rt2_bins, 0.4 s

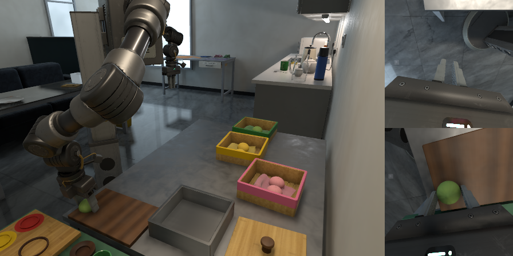R -203 -365 29, 15 13 -98, 64 -76 0, 56. L 329 330 222, -1 0 -100, -90 -44 1, 16. Base. Camera -142 -1082 548, 36 85 -38, 92 -40 -1

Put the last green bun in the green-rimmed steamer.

0 128 128 128 128 128 128 140 128 128 128 128 128 128 217 128 128 128
